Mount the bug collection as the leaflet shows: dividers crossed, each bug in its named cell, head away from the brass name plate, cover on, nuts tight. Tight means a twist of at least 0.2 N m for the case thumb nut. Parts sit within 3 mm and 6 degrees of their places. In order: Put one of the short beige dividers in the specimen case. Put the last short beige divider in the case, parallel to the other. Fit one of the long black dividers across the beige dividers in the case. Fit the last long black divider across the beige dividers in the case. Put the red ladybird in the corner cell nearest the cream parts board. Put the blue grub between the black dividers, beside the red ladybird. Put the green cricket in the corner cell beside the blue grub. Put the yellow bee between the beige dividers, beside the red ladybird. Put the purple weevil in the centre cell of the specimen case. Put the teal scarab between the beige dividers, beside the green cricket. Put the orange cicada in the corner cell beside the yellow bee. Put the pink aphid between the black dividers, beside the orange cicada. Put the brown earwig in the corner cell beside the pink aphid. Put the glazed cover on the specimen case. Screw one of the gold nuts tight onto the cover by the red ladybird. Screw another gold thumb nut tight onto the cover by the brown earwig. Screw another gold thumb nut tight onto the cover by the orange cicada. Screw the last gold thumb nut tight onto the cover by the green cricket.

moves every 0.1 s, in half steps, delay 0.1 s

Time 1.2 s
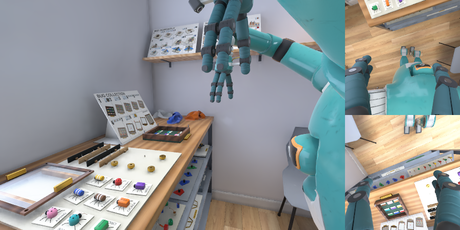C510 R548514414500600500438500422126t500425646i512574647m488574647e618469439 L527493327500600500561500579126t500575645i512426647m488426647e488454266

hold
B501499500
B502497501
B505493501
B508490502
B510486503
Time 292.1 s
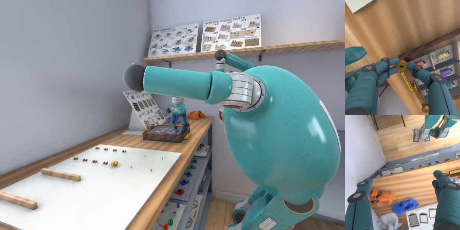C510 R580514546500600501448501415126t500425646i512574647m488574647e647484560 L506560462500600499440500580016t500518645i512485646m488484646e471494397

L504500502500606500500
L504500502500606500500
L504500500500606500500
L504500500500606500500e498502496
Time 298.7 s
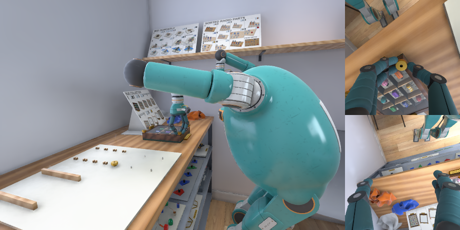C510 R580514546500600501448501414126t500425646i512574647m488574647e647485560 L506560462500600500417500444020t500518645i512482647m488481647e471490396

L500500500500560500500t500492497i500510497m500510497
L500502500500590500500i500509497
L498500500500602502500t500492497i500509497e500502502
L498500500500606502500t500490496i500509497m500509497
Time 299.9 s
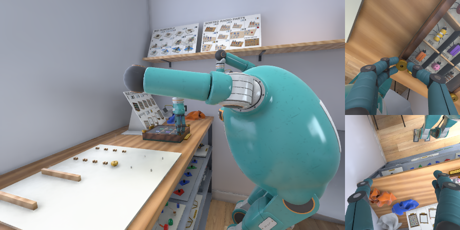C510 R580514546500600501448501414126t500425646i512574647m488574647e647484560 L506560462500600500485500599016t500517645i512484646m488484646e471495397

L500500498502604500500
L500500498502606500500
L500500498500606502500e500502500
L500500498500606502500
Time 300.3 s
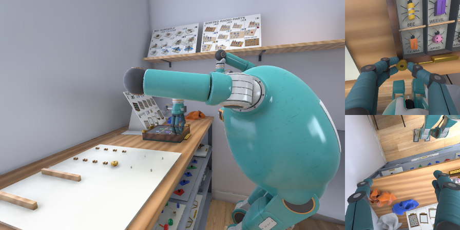C510 R580514546500600501448501414126t500425646i512574647m488574647e647484560 L506560462500600500560500580016t500518645i512485646m488484646e470497397

L500500498500606500500t500486494m500509498
L500500496500606500500
L500500496500606500500e500502498
L500500498500606500500
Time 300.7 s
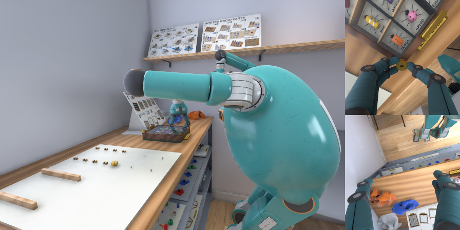C510 R580514546500600501448501414126t500425646i512574647m488574647e648484560 L507560462500600500599500513016t500518645i512485646m488484646e470498397

L500500496500606500500
L498502496500606500500e500502498
L498502496500606500500
L498500498500606500500
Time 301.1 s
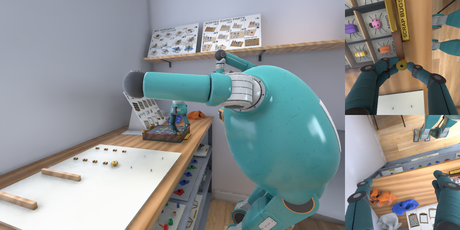C510 R580514546500600501448501414126t500425646i512574647m488574647e648484560 L507560462500600500579500438016t500517645i512484646m488484647e470499396

L498500498500606500500
L498502498500606500500
L498502498500606500500e500500498
L498500498500598500500
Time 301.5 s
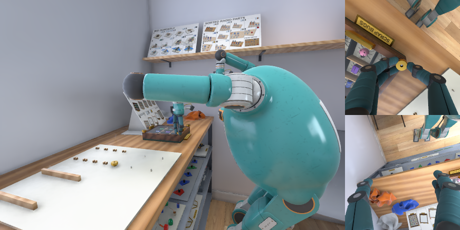C510 R580514546500600501448501414126t500425646i512574647m488574647e647484560 L506560462500600500511500401016t500517645i512484646m488484647e470501396

L498500498500562500500
L498502498500522500500m500510495
hold
hold
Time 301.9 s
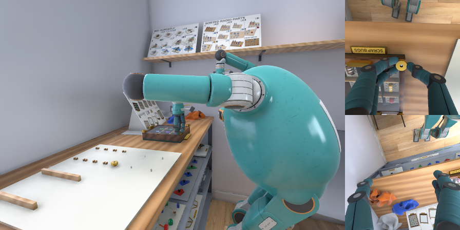C510 R580514546500600501448501414126t500425646i512574647m488574647e648484560 L506560461500600500464500407016t500517645i512484646m488484647e470501396

L498500498500496500500t500490496i500508497m500508497
L500498498500494500500t500497499i500503499m500503500
L500498498500486500500t500501500i500499500m500499500
L500496500500470500500t500502500i500498500m500499500
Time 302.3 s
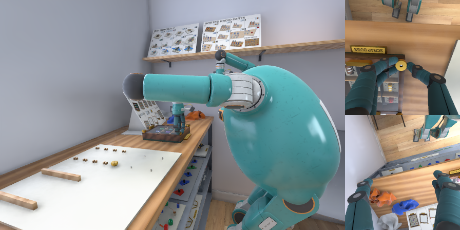C510 R580514546500600501448501414126t500425646i512574647m488574647e648484560 L506560461500600500467500406018t500517645i512482647m488482647e470501396

L500496500500438500500t500504500i500497500m500498500
L500498500500410500500i500497500m500498500
L502500500500396500500e500492500
L502500500500394498500m500498500
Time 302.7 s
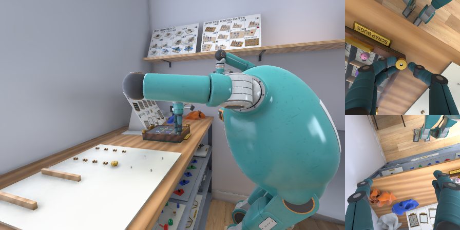C510 R580514546500600501448501414126t500425646i512574647m488574647e647484560 L506560461500600500518500402025t500521645i512479647m488480647e470501396

L502500502500394498500t500501501i500499500
L502500502500394500500t500502501e503490506
L502500502498394500500m500499500
L500500502500394500500
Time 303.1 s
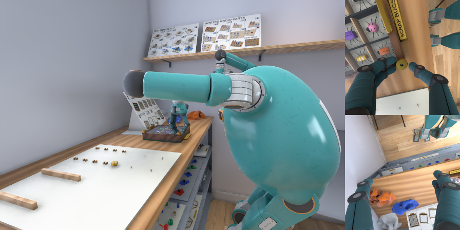C510 R580514546500600501448501415126t500425646i512574647m488574647e647485560 L507560461500600500583500445027t500522646i512478647m488478647e470499396

L500500502500394500500t500501500
L500500502500394500500e500490500
L500500502500394498500
L500500502500394500500
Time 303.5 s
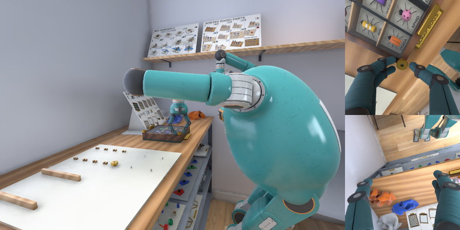C510 R580514546500600501448501414126t500425646i512574647m488574647e647485560 L507560462500600500598500521029t500523646i512478647m488478647e470497397

L498500500500394500500
L498500500500394500500e502488500
L498500500500394500500
L498500502500394500500
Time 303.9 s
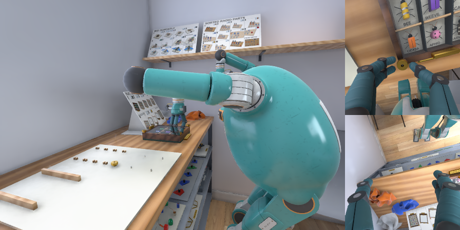C510 R580514546500600501448501414126t500425646i512574647m488574647e647484560 L506560462500600500553500585029t500523646i512478647m488478647e470496397

L498500502500394500500
L498500500500394500500e502490502
L498500498500394500500
L498500498500394498500
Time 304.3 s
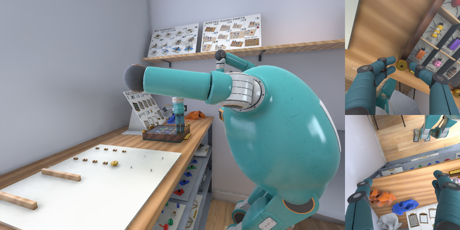C510 R580514546500600501448501414126t500425646i512574647m488574647e648484560 L506560462499600500477500597029t500523646i512478647m488478647e471494397

L500500500500394498500
L500500500500394500500e502486500
L500500498500394500500
L500498498500394500500
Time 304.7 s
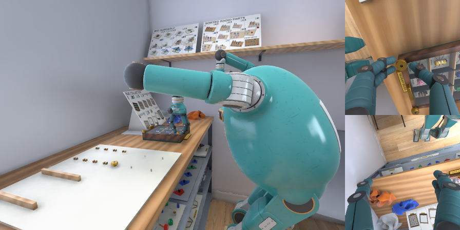C510 R580514546500600501448501414126t500425646i512574647m488574647e648484560 L506560462500600500420500559029t500523646i512478647m488478647e471493397

L500500498500392500500
L500500498500394498500
L500500498500394498500e502490496
L500500500500400500500
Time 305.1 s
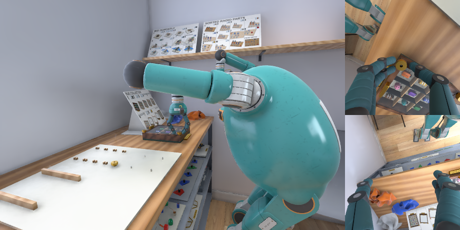C510 R580514546500600501448501414126t500425646i512574647m488574647e647484560 L506560462500600500403500474029t500523646i512478647m488478647e471491396

L500500500500438500500
hold
hold
L500500500500500500500
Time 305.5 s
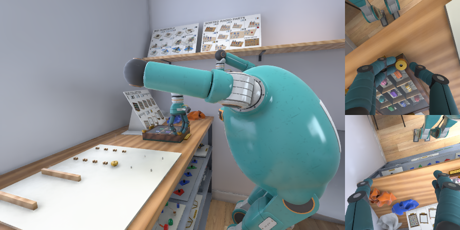C510 R580514546500600501448501414126t500425646i512574647m488574647e648484560 L506560462500600500420500440029t500523646i512478647m488478647e471490396

hold
Lt500495500i500505500m500505500
L500502500498502500500
L502504500498504500500t500495500i500505500m500506500
L502502500500504500500t500495500i500501500m500506500
L500502500500506500500t500495500m500500499
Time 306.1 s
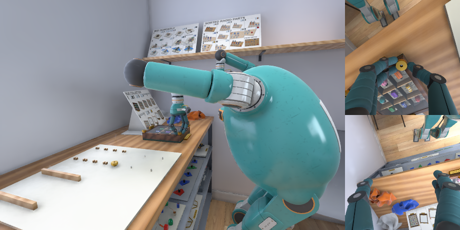C510 R580514546500600501448501415126t500425646i512574647m488574647e648484560 L506560462500600499419500441020t500519646i512482647m488482647e471490397

L498502500500514500500t500494498i500505498m500504498
L500500500500528500500t500490495i500510496m500509496
L500500500500560500500t500486493i500514495m500513496e500500500
L500500502500590500500t500491496i500509497m500509497
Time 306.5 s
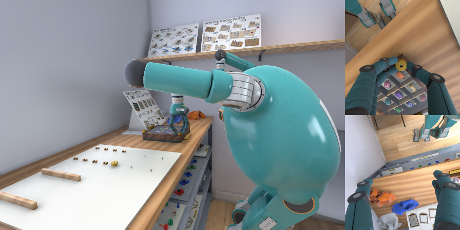C510 R580514546500600501448501414126t500425646i512574647m488574647e647484560 L506560462500600499410500456017t500517645i512483646m488483646e471491397

L500500502500604502500i500508498
L500500502502606502500
L500500502500606500500t500489496e498506500
L500500500500606500500t500488495i500509497m500509497
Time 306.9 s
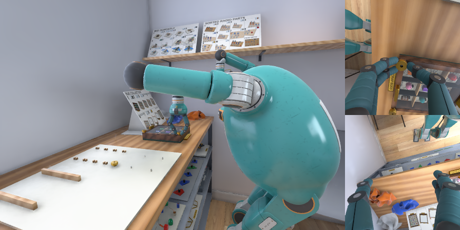C510 R580514546500600501448501414126t500425646i512574647m488574647e648484560 L506560462500600500405500531017t500517645i512483646m488483646e471492397

L500500500500606500500t500486494i500510496m500510496
L502500500500606500500i500511496m500511496e500504502
L502500500500604502500t500488495i500509497m500509497
L502500500500604502500t500486495i500510497m500510497
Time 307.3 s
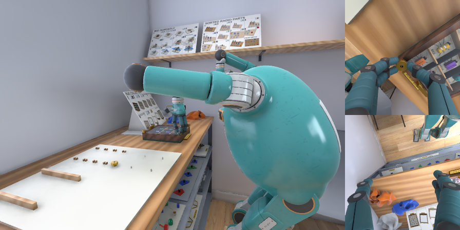C510 R580514546500600501448501415126t500425646i512574647m488574647e647485560 L506560462500600500456500590016t500517645i512484646m488484646e471494397

L502500500500606500500t500488495i500508497m500509497
L502500500500606500500t500486494i500510497m500510497e498504496
L502500498500606500500t500485494
L502500498500606500500
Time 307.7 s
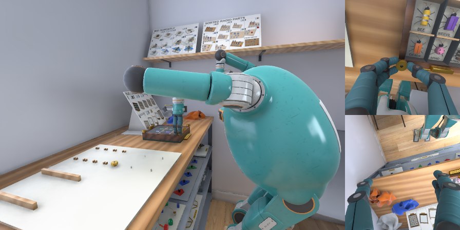C510 R580514546500600501448501414126t500425646i512574647m488574647e647485560 L506560462500600500533500595016t500517645i512484646m488484646e471495397

L502500498500606500500e500504500
L502500498500606500500
L500500498502606500500
L500500496502606500500
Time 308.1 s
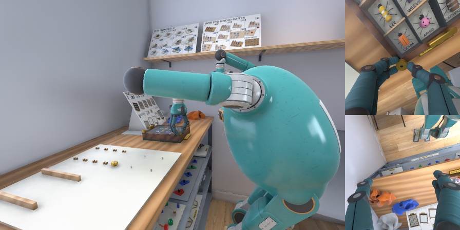C510 R580514546500600501448501414126t500425646i512574647m488574647e647485560 L507560462500600500590500543016t500517645i512484646m488484646e470496397

L500500496500606500500e500504498
L500500496500606500500
L500500496500606500500
L498500496500606502500e500504500
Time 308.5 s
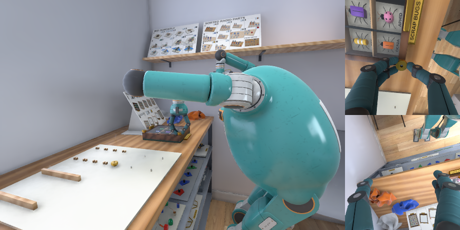C510 R580514546500600501448501414126t500425646i512574647m488574647e647484560 L507560462501600501594500465016t500517645i512484647m488484646e470498396

L498500498500606502500
L498500498500606500500
L498500498500604500500e500504498
L498500498500604500500
